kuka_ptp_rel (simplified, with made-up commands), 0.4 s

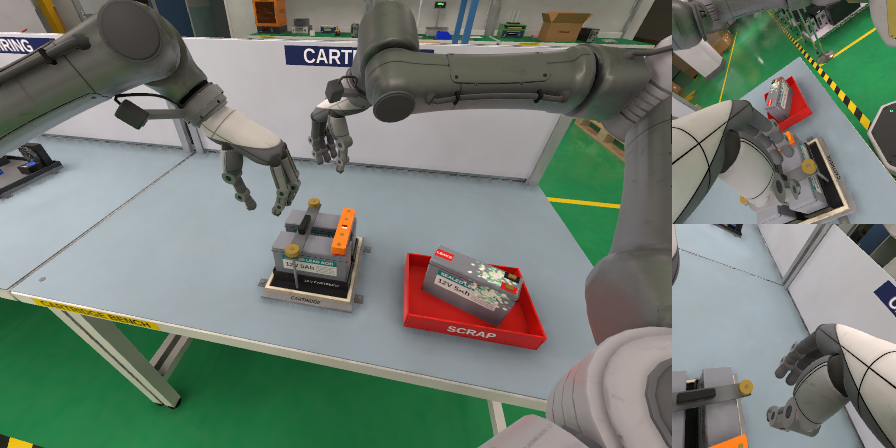R joints 92 80 -72 127 78 -68 59, 607 -231 225, 0 0 -100, 97 24 0, 36, tips 14 25 134, 25 77 135, 6 77 135, -12 77 132. L joints 90 35 -52 100 118 -79 -32, 522 -79 219, 0 0 -100, 48 88 0, 28, tips 15 -28 134, 25 -72 135, 6 -72 135, -11 -72 131. Torso joints 572. Base. Head -24 39. Camera 134 -36 482, 71 -31 -63, -40 -92 0

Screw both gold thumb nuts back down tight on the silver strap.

R: GRIP(35.6)
L: PTP_REL {A1 -0.40, A2 3.56, A3 -4.10, A4 9.08, A5 -10.27, A6 10.09, A7 19.86}
L: GRIP(26.1)
L: SET_thumb({thumb_x -0.2, thumb_y 0.2, thumb_z -0.1})
L: SET_index({index_x 0.0, index_y 1.4, index_z -0.5})
L: SET_middle({middle_x 0.0, middle_y 1.0, middle_z -0.5})
